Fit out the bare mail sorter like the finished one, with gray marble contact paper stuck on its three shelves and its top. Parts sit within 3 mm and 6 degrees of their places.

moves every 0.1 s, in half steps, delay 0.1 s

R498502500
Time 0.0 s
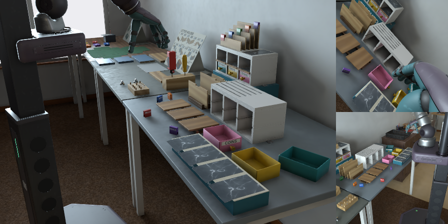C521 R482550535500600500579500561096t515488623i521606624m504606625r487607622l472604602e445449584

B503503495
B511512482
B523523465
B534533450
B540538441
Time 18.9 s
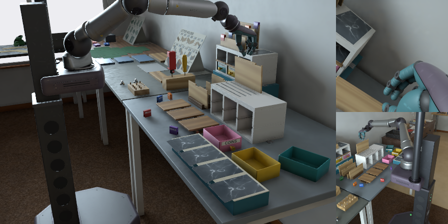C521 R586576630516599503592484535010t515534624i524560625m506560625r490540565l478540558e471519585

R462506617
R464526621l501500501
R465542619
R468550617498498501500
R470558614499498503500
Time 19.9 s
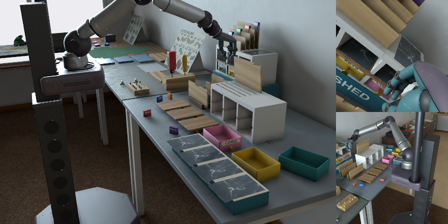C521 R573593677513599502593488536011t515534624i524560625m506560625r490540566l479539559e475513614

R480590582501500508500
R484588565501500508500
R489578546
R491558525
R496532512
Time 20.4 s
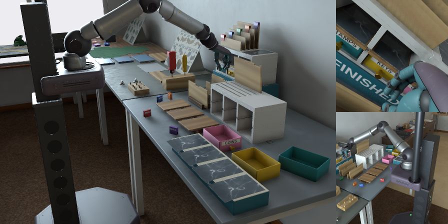C521 R570611692507600502593493536011t515534624i524560625m506560625r490540566l479539559e480522627

R497512503
hold
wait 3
R498500496
hold
hold
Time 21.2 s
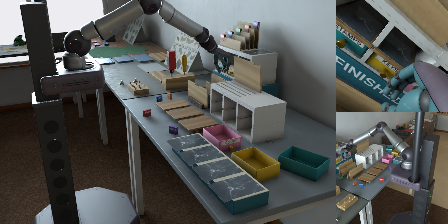C521 R570613693507600502593492536011t515534624i524560625m506560625r490540566l479539559e481524629

R498502496
hold
hold
Rt500493501i500506500m500506500
R497500499
Rt500494500
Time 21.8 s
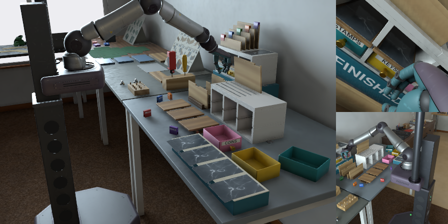C521 R570613692507600502593492536016t515532624i524563625m506563625r490540566l479539559e481524629

hold
Rm500501500
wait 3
R499510498
R498524501
R498538501
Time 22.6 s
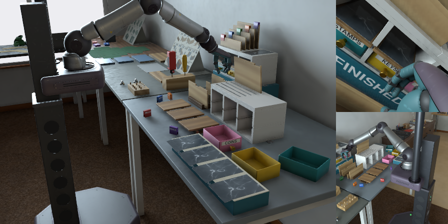C521 R570614692507600502593492536023t515528624i524566625m506566625r490540566l479539559e481524629

R498546501
R498546501
R499544498
R497534499
hold
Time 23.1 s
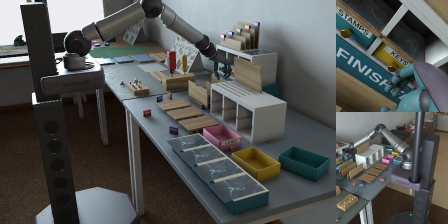C521 R570623693507600502593493536023t515528624i524566625m506566625r490540566l479539559e483528632

R497508499
hold
hold
hold
R499500498t500504500i500495500m500495500
hold
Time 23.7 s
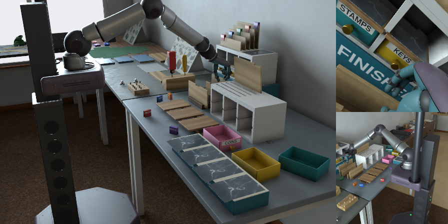C521 R570625693507600502593492536023t515528624i524566625m506566625r490540566l479539559e483529633

Ri500495500m500495500
Rt500503500i500495500m500495500
Rt500503500i500495500m500495500
Rt500503500i500495500m500495500
Rt500503501i500494500m500494500
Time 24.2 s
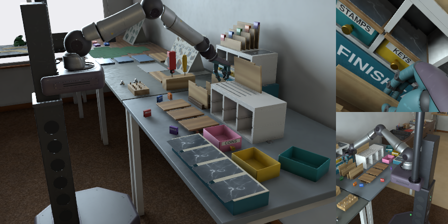C521 R570624693507600502593492536010t515533624i524558626m506558626r490540566l479539559e483529633

Rt500503500i500494500m500494500
Rt500504500i500495500m500495500
Ri499498499m500498499
Rt501510497i498496498m500496497r500500499l500501499
Rt501517494i498494497m499494496r500500497l501500497
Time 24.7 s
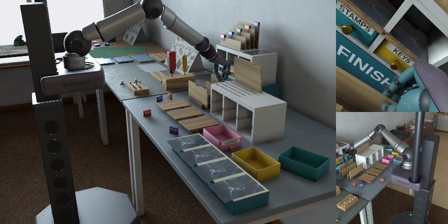C521 R570624693507600502593492536003t515535625i524553626m506553626r490540566l479539559e483529633

R497498499t502518493i498492497m499492496
R497480499t502518494i498491497m499491496r500500497l501500497
R497456499r500500497l501500497e496480474
R499426498i498491496e490468465
R499402498r500500497l500500498e485458463
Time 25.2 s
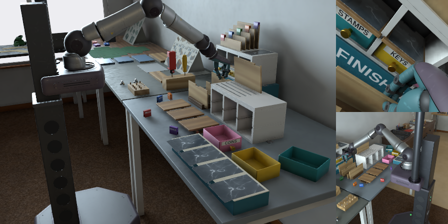C521 R570620693507600502593492536001t515537624i524552626m506553626r490540561l479539555e483527632

R499384498501500502500e478452468
R494376496r500501497l500500498e473446470
R479378485503500497500e459428465
R459388469505500491500e443410457
R446406442508500484500r499501499l500501499e427396448
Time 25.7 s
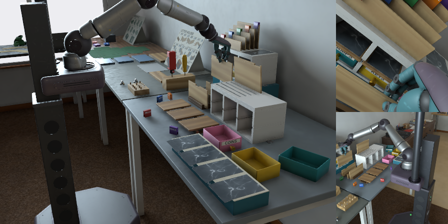C521 R569596692508600503593491536001t515537625i524552625m506553626r491541558l479539553e478517625

R443428415509500481500
R454452394509500481500
R470470380508502482500i498492497r500501499l500501499
R489482375504502483500
R505490372502502484500
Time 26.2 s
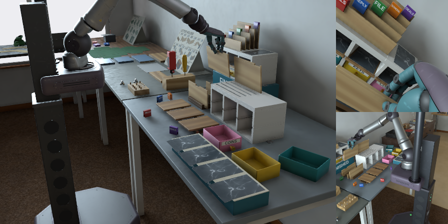C521 R560583673521597509591477534001t515537625i524553625m506553626r490542557l478541551e462497615

R521498372499502487500t501517493r500502499l500501500
R532502374496502491500
R543506378495502493500e511538385
R548506381493502494500e515554375
R552504385492504497500
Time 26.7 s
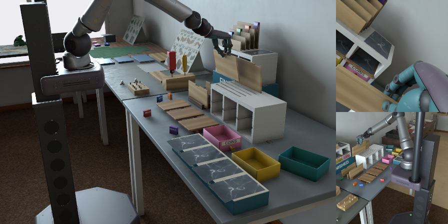C521 R567582646529595507589470534001t515537624i524553626m506553626r490543556l478542551e458496603

R554504391490504498500
R549504408489504500500
R539504427489502500500
R524502458
hold
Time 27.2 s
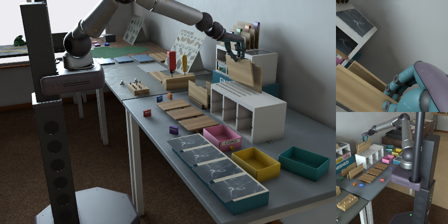C521 R577583626530595500590472534001t515537624i524553626m506553626r490543556l478542551e462509583

hold
hold
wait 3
R497500503
hold
R497500503
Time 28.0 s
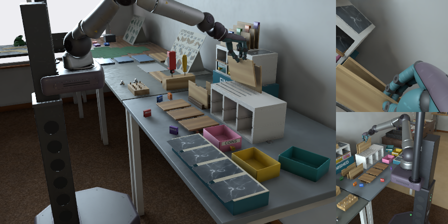C521 R578583624530595499590472534001t515537624i524553626m506553626r490543556l478542551e462511582

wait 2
R503510503497498499500
R509518505
R508524503496498500500
R503520501497498499500
R495516498498498501500
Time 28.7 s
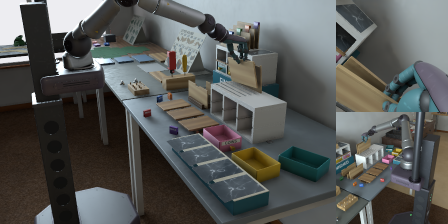C521 R580585625530595498589473535001t515537624i524553626m506553626r490543556l478542551e464512583

R493510499499496503500
R497508503498498505500
R503508507496500510500
R504508516496502510500
R501508519498502512500
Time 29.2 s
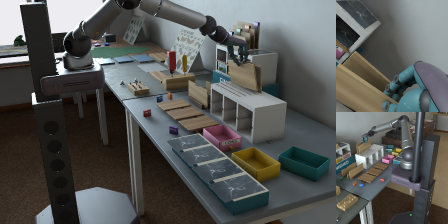C521 R580587625527596497590476537001t515537624i524553626m506553626r490543556l478542551e465514582

R502510514503502507500
R502510504507502506500
R500514496511502500500
R500514489514500492500
R498514490516500482500e488508470
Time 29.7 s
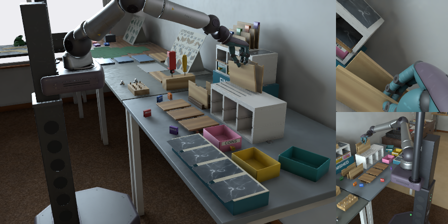C521 R581589627522598498591480535001t515537624i524553626m506553626r490543556l478542551e468517582

R499512492516498476500t502517494m499491494e484494483
R498510494516498472500e485476506
R498510496516498472500e492458538
R502508499513498475500e499462546
R506508500512498482500e506476541
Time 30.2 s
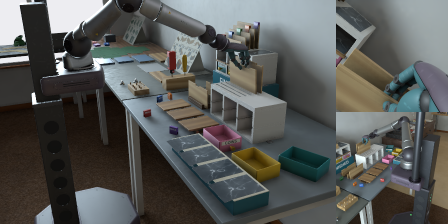C521 R582591625537592510587462532001t515537624i524553626m506554625r490544556l478542551e466515581

R507506501e506490524
R503504503504500494500t502515495i497490496m500489494e502496510
Re499496503
hold
hold
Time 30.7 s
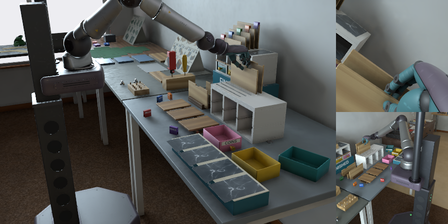C521 R583592625544588515583453531001t515538624i524554626m507554626r490544556l478542551e467513586

hold
Rt501507498i499494498m499494497
Rt500499500i500499500m500499500
Rt500498500i500502500m500502500
Rt500496500i500504500m500504500
hold
Ri500502500
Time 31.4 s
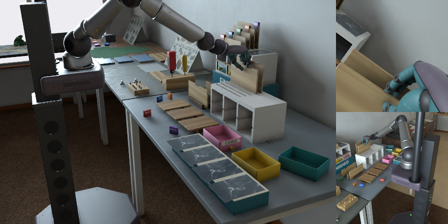C521 R583592625544588515583453531008t515535624i524557626m507557626r490544556l478542551e467513587

Rt500500501i499503499m500503499r500498502l500499502
Rt500501500m500502499r500499504l501498503
R493490499t500501500r500498507l501498505
R488470496i500501500m499500500l500499503
R476454499t500499500i500499500r500500504l500500502
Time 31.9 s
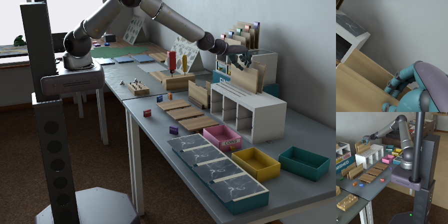C521 R583591625545588515583453531011t515535624i524561625m507561625r490541561l479540555e467512587

R457450507500500504500i500499500r500500502l500500502
R439472530501498508500r500500502
R418508553504496514500
R408538577502496516500l500500502
R409554588501498519500r500499501
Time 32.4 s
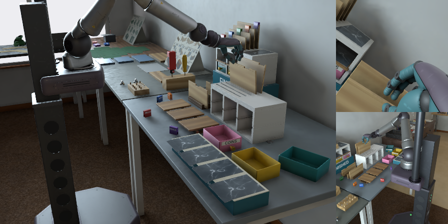C521 R572585630540590517585457531011t515534624i524560625m506560625r490541565l478539557e460505587

R414556596499498518500
R420556600498498520500r500499501l501500501
R424556605493498520500
R429558610491500521500
R432558613490500522500
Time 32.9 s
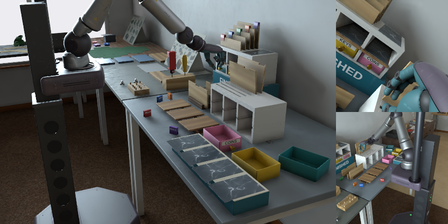C521 R555597650527595515589470533011t515534624i524560625m506560625r490540566l479539559e459496608

R434560612490500522500
R438562606487500521500
R438570601486498519500
R446572585485498517500
R459570563488500514500
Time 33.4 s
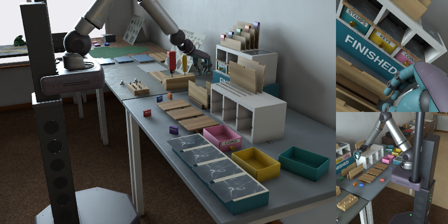C521 R541611673512599507593486535011t515534624i524560625m506560625r490540566l479539559e458496635

R476552536492500508500
R487532516
R495514504499500503500
R497504499
hold
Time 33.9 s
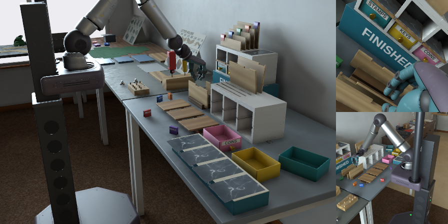C521 R537619679507600502593493536011t515534624i524560625m506560625r490540566l479539559e458501649

hold
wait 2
R500500496
hold
R500502496
hold
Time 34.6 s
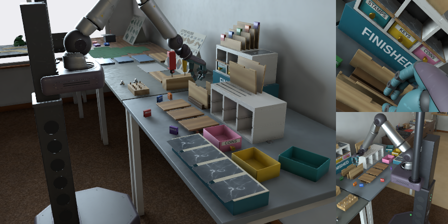C521 R537619679506600502593493536011t515534624i524560625m506560625r490540566l479539559e459501648

hold
R499516498t500494500i500507500m500506500
R499530498
R499544498
R499546498i500502500
R499544498
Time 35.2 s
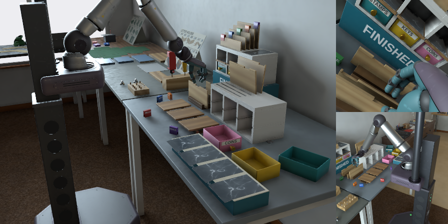C521 R537623679506600502593493536023t515528624i524566625m506566625r490540566l479539559e461503649

R498540496
R499528498
hold
hold
hold
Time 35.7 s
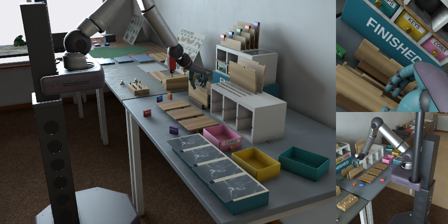C521 R537630679506600502593493536023t515528624i524566625m506566625r490540566l479539559e464508652

hold
Rt500504500i500495500m500495500
hold
Rt500504500m500495500
Rt500503500i500495500m500495500
Rt500503500i500495500m500495500
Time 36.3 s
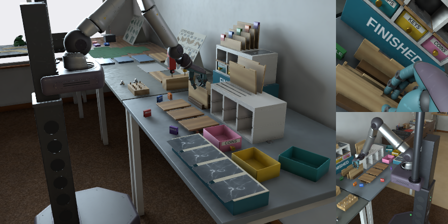C521 R537630679506600502593493536015t515532624i524562625m506561625r490540566l479539559e464508652

Rt500503500i500495500m500495500
Rt500503500i500495500m500495500
Rt500503500i500495500m500495500
Rt500503500i500495500m500495500
Rt500502500i500499500m500498499
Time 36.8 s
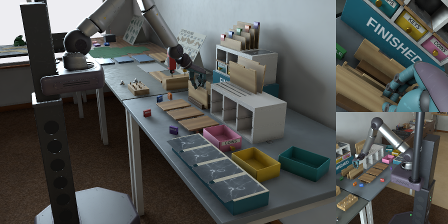C521 R537630679506600502593493536004t515535624i524554626m506554626r490540566l479539559e464508652

Rt501509497i499497498m500497497r500500498l500500498
Rt502515494i498495497m500494496r500500497
R497490499t502517494i498493497m500493496l501500497
R497466499i498492497m499491496r500500497
R497436499r500500497l501500498
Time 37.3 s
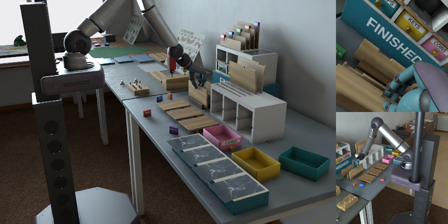C521 R537629679506600502593493536001t515537624i523554625m507554625r490540563l479539557e463508652

R499406498l500500498
R501384497501500497500r500500497l500500498
R502372495502500495500
R507370486505500487500m500493496r500500497l500501498
R517374469508500477500
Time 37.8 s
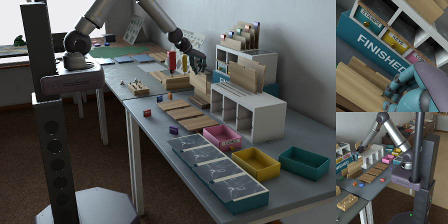C521 R537608679508600503593491536001t515537624i523553625m506553625r491540559l479540554e455496644

R532390446511502469500
R545414421513502469500r499501499l500501498
R556440401510502472500
R562462388508502477500e512496408
R564478383504502483500t501515494r500501499l500501499e521506405
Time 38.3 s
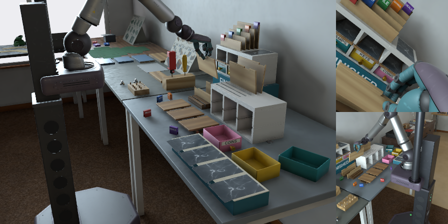C521 R547588665528596510589470534001t515537624i523553625m507553625r490541557l478541551e447487631

R565490380500502489500e527516398
R568496381496502495500e528526385
R568500381493502499500r500502499e529538367
R569502385490502502500
R570502387489502505500e528572337
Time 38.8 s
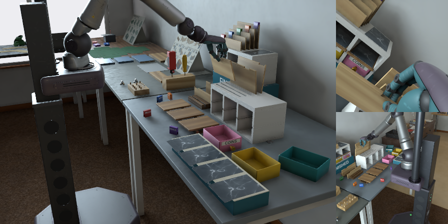C521 R561586640533594508588466533001t515537623i523553625m507553625r490542556l478542551e454492610

R566504399487504505500e525578357
R554512417489504505500e521568400
R536514446492504501500e515544446
R517512473e508522477
hold
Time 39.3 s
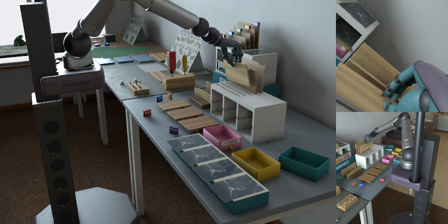C521 R573588622530595500590472534001t515537623i523553625m507553625r490543556l478542551e460506585

hold
hold
hold
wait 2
R495502504
hold
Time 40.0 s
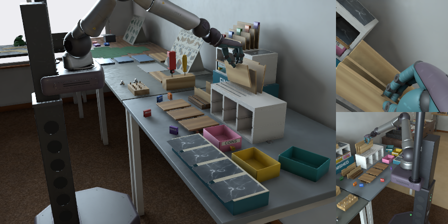C521 R574588621530595499590472534001t515537623i523553625m507553625r490543556l478542551e460507584

hold
hold
hold
R500508504498494501500
R503512503498488501500
R503518501
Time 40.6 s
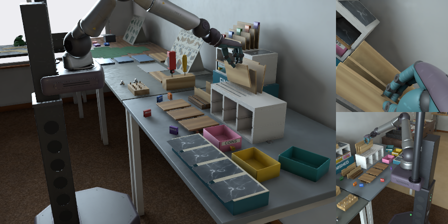C521 R574589622530595499589472535001t515537623i523553625m507553625r490543556l478542551e460507584

R501518497
R496518500500496500500t500515495i499493498
R494514500
R494512500499496503500
R496510502497498508500
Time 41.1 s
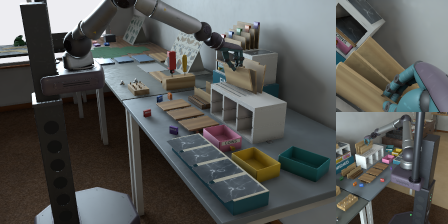C521 R574592622529596500588473539001t515537624i523553626m507553625r490543556l478542551e462512579

R503508507495500513500
R505508513494502516500
R504508520496502512500
R500508520499504509500
R499510513505502507500
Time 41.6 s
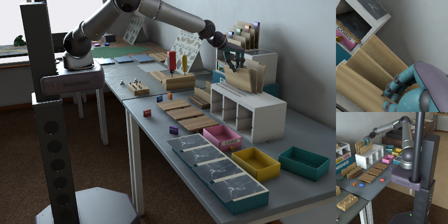C521 R575594623521598497590481540001t515537624i524554626m507553625r490543556l478542551e464516578

R499514503509502505500
R498518496514500496500
R498514490516498487500
R497512493517498478500
R496510495515498474500
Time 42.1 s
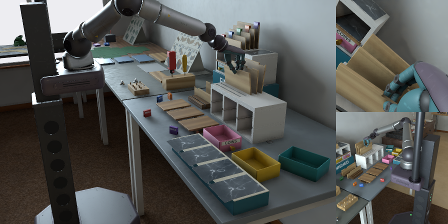C521 R575596623523597505590477538001t514537624i523553626m507553625r490543556l478542551e465519576

R497510497515500472500
R497508497515498472500
R501508497514498477500
R504508500511498480500
R504506500508500488500
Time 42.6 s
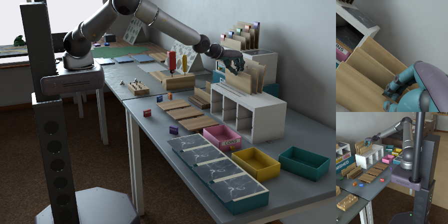C521 R576597622540590515583457535001t514538623i524554626m507554625r490543556l478542551e463518574

Rt502513495i498491496m499490495
R500504500501500497500
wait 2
Rt501509497i499492497m498492496
Rt500503499i500497499m499497499
Rt500499500i500501500m500501500
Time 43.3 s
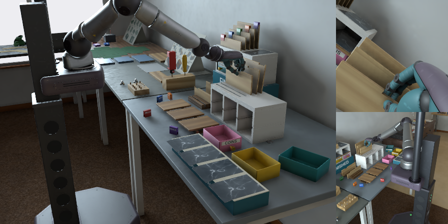C521 R577597623543588517582453534001t515539623i524555626m506555626r490543556l478542551e464519575

Rt500497500i500503500m501503500
Rt500497500
Ri499502500
R496498502i499501500m500501500
R491480499i499503500m500503500r500498502l500499502
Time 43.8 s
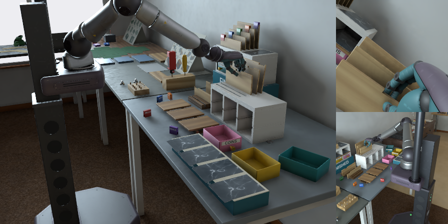C521 R577598622543588517581453534008t515535623i524559626m507558626r490543556l478542551e464519575

R487460499t500500501i500502499r500499504l500499503
R478442505499500503500t500499501m499502499r500497505l501498506
R470436517499500507500t500499501m499500499r500499506l500499503
R457448553497500514500i500499500
R448466582495500519500i500499500r500500504l500500502
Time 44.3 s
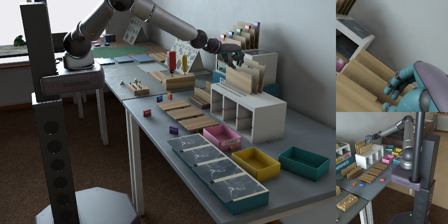C521 R574588624542589517583455534011t515534624i524561625m506560625r490540562l478540556e460514573

R442490611494500522500
R441508620494500522500r500500502
R446524620494500522500l500500502
R452536619495500519500r500500501
R462548617494502518500
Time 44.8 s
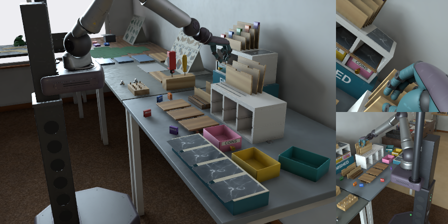C521 R562588646527595513588470536011t515534624i524560625m506560625r490540565l478540558e458499594

R473556617494502516500l501499501
R482566614494502516500
R491572610493500514500
R501580606492500512500
R509586600492500512500e539552594
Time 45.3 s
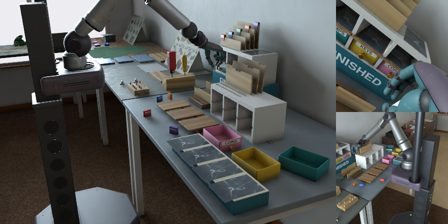C521 R557601670515598509592482536011t515534624i524560625m506560625r490540566l479539559e463499622

R517590593493502509500e543564582
R520590580493502509500e545570566
R519582561494502507500e540566549
R515568541494500507500e532556530
R507546523e519534514
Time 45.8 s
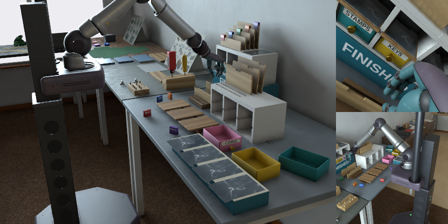C521 R561619687508600504593491536011t515534624i524560625m506560625r490540566l479539559e473513639

Re508516503
hold
hold
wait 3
R498500496
R500500496
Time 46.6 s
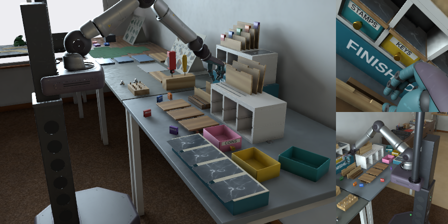C521 R562623690507600502593493537011t515534624i524560625m506560625r490540566l479539559e475518642

R500500494
hold
hold
hold
Rt500493500i500507500m500506500
hold
